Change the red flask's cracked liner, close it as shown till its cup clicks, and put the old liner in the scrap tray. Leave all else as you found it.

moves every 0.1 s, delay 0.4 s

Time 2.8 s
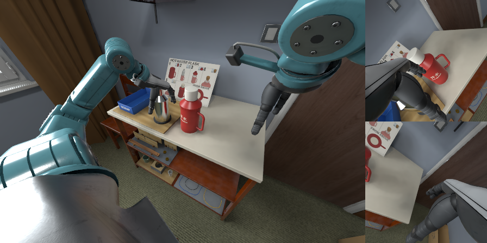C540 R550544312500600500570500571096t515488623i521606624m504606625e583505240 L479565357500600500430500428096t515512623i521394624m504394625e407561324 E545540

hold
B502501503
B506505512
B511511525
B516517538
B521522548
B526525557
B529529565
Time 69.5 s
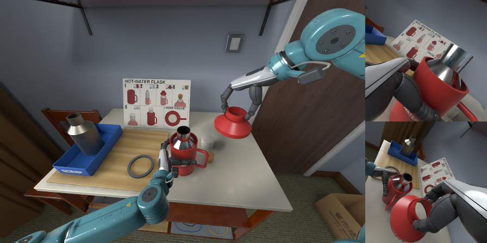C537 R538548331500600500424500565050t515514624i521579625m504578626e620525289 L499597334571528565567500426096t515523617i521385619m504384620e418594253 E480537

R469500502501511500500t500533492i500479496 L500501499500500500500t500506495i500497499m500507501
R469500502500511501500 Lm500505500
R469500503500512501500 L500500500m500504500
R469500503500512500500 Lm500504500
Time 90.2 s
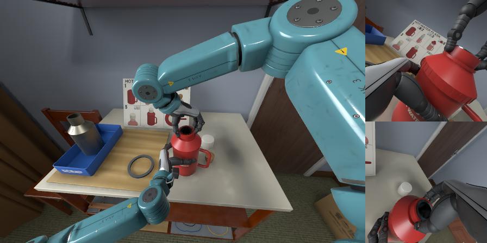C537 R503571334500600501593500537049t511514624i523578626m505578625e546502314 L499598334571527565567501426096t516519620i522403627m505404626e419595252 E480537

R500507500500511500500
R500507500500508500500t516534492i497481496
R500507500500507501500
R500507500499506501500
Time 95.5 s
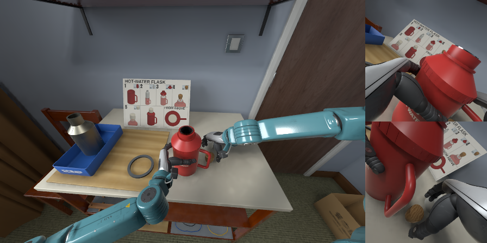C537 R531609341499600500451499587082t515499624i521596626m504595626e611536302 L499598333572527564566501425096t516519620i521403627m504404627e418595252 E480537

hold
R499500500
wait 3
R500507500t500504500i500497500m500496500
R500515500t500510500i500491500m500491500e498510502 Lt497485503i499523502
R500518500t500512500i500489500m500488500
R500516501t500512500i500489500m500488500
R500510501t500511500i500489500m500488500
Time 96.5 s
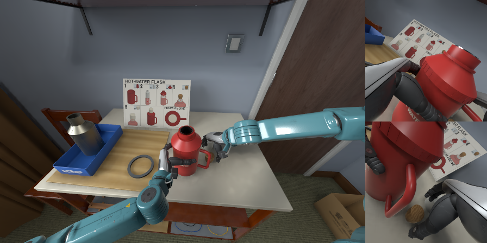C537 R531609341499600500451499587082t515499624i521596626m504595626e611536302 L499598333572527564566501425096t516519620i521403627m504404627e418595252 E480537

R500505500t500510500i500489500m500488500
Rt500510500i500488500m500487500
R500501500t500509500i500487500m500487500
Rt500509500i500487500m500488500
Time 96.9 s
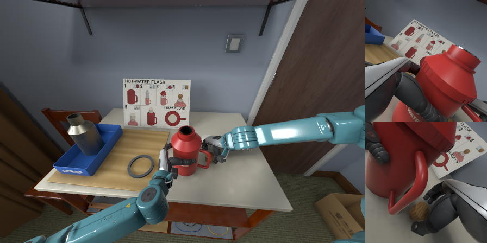C537 R531615341499600500451500587060t515510624i521585626m504584626e610540303 L499598333572527564566501425096t516519620i521403627m504404627e418595252 E480537

R501499500t500502499i500498499m500499499
R501493500t501510498i500497498m500499498
R500485500t501518496i499494497m500498497
R499474500t501519496i499491498m500496498
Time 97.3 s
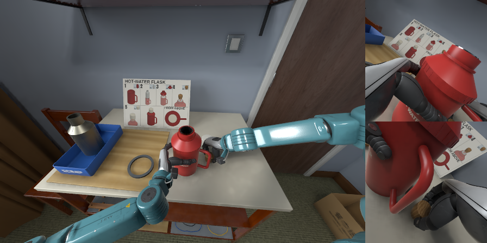C537 R531616341499600500451499587037t515519625i521572626m504570626e610540304 L499598333572527564566501425096t516519620i522403627m504404627e418595252 E480537

R500464500t501518496i499488498m500493498
R500455501
R500449500
R498446500i500488497
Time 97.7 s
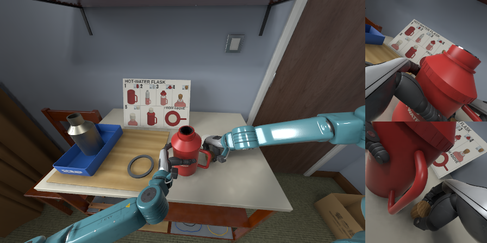C537 R531613341499600500451499587035t515520624i521571625m504569625e611539303 L499598333572527564566501425096t516519620i522403627m504404627e418595252 E480537

R497445499e500481497 Le499500500
R493446499
R488447498
R481451496
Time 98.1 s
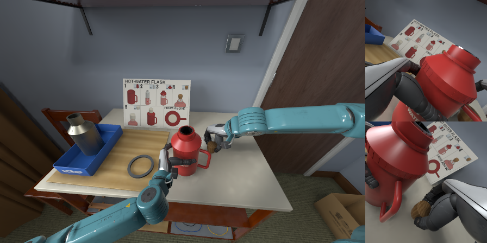C537 R531593341499600500451499587034t515521624i521571626m504569625e614533299 L499598333572527564566501425096t516519620i522403627m504404627e418595252 E480537

R474455494
R464463492e471468516
R457472490
R457485490
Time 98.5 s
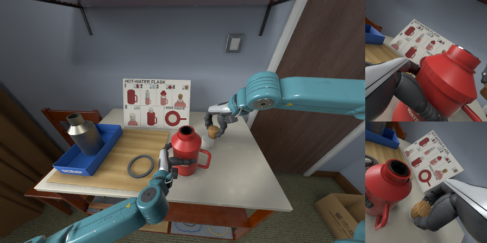C537 R528573340499600500451499587034t515520624i521570626m504569625e612527300 L499598333572527564566501425096t516519620i522403627m504404627e418595252 E480537

R462496491
R474507495
R486512497
R495510499
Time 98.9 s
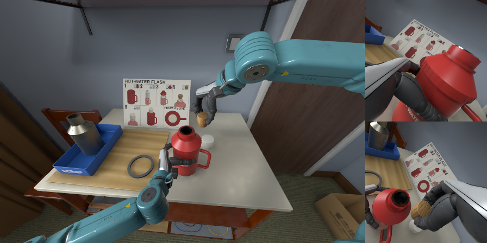C537 R515557337499600500451500587034t515520624i521570626m504569625e600514306 L499598333572527564566501425096t516519620i522403627m504404627e418595252 E480537

hold
hold
hold
R500503501
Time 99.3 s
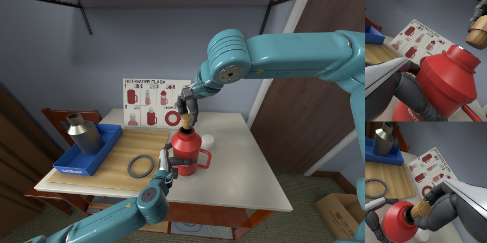C537 R503558334499600500451500587034t515520624i521570626m504569625e589510311 L499598333572527564566501425096t516519620i522403627m505404627e418595252 E480537

R500506501
R501509500
R501511500
R500512500
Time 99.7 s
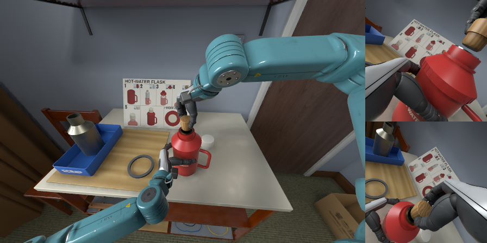C537 R503559334499600500451499587034t515520624i521570626m504569625e589511311 L499598333572527564566501425096t516519620i522403627m505404627e418595252 E480537

R500512500
R500510500e501500500
R500507501
hold
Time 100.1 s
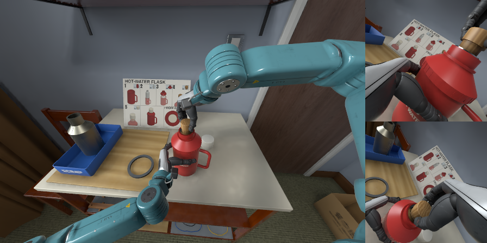C537 R503563334499600500451499587034t515520624i521570626m504569625e589513312 L499598333572527564566501425096t516519620i522403627m505404627e418595252 E480537

R500502500
hold
hold
Rt501509499i499494499m501497499
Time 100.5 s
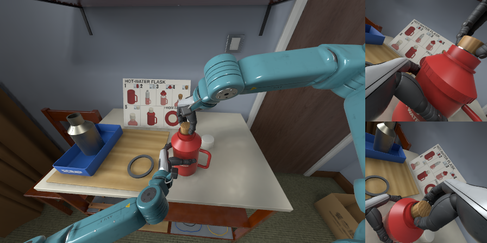C537 R503566334499600500451499587034t515520624i521570626m504569625e589513312 L499598333572527564566501425096t516519620i522403627m505404627e418595252 E480537

R500502500500499500500t501500500i500499500m500499500
Rt500499500i500501500m500501500
Rt500499500i500502500m500502500
Rt500499500i500502500m500503500
R500498501t500498500i500503500m500503500
R500487501t500492500i500509500m500510500
R502476502t500487500i500514500m500515500
R511471511500501500500t500484500i500517500m500518500
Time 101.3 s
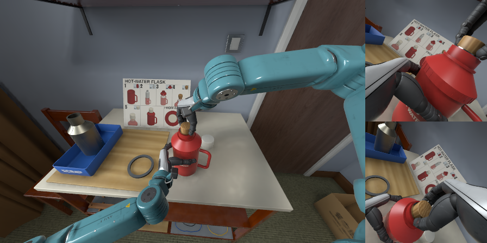C537 R503566334499600500450499587039t515518624i521572626m504571626e589513312 L499598333572527564566501425096t516519620i522403627m505404627e418595252 E480537

R522474523t500482500i500517500m500518500
R531487534500501500500t500483499i500516500m500518500
R535501539500501500500t500487498i500511499m500516499
R537514539500502499500i500508498
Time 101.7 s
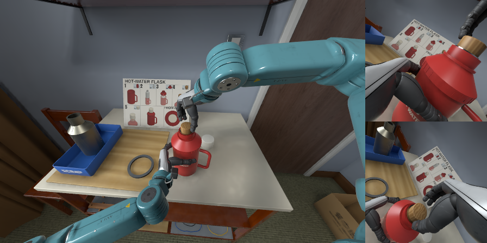C537 R503560335499600500450499587059t515509625i521583626m504582626e590512311 L499598333572527564566501425096t516519620i522403627m505404627e418595252 E480537

R535522537i500505498e518516493
R531530533501501500500i500504499
R527538529501502500500t500499500
R521546523
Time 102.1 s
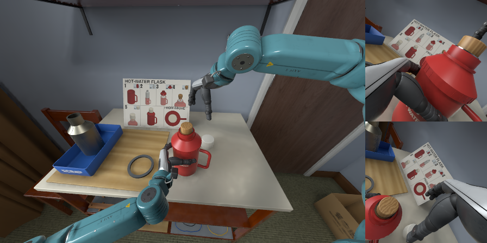C537 R518557351499600500452500588096t515489623i521602625m504605625e600517307 L499598333572527564566501425096t516519620i522403627m505404627e418595252 E480537

R515551517
R509554509500501500500
R505554505500502500500
R502551502e498514504
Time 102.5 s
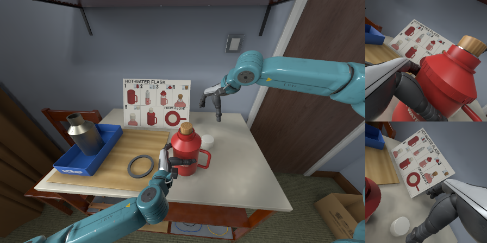C537 R529570362499600500454499589096t515488623i522607624m504606625e604523306 L499598334572527564566501425096t516519620i522403627m505404627e418595252 E480537

R500546501501501500500e496512505
R500536500501501500500e495510505
R500526500
R500513500500501501500
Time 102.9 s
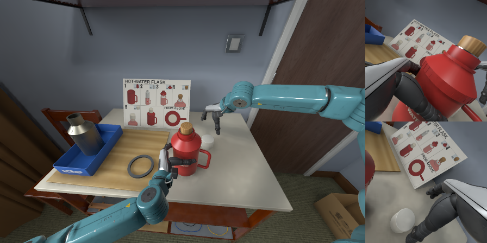C537 R532592366499600500455500589096t515488623i522606624m504606625e606531307 L499598333572527564566501425096t516519620i522403627m505404627e418595252 E480537

R500505500
hold
hold
R500511500t500505501i500495501m500493500
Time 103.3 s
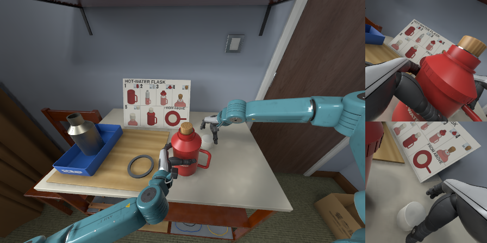C537 R532606366499600500457499590096t515488623i522606624m504606625e604536309 L499598333572527564566501425096t516519620i522403627m505404627e418595252 E480537

R500522500t500511501i500489501m500488500
R500527500t500512501i500488501m500487500
R500524500t500514500i500488500m500487500
R500516500t500513500i500488500m500487500
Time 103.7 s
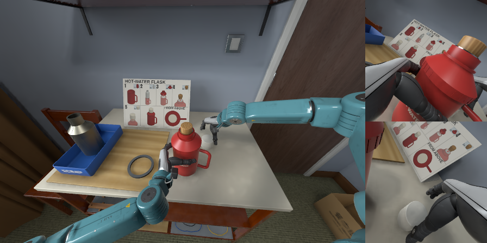C537 R532608366499600500457499590096t515488623i522605624m504605625e604537309 L499598334572527564566501425096t516518620i522403627m505404627e418595252 E480537

R500508500t500513500i500488500m500488500
Rt500514500i500488500m500488500
R500501500t500507500m500488500
Rt500507500i499497500m500499500
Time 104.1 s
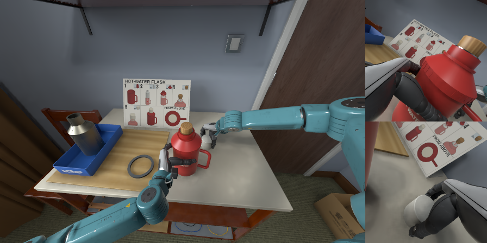C537 R532617366499600500457499590073t515503624i521591625m504591625e602540310 L499598333572527564566501425096t516519620i522403627m505404627e418595252 E480537

R500499500t501520498i499490499m501497499
R500493500t502533494i499483497m501494498
R500484500t502534493i499480497m501491498
R500473500t502534493i499478497m500488498
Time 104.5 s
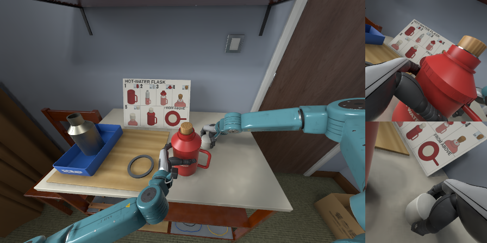C537 R532618366499600501457499590059t515508624i521582626m503581626e602541310 L499598333572527564566501425096t516519620i522403627m505404627e418595252 E480537

R500465500t502533493
R500455500e505482495
R500449500i500477497e505479494
R500446500
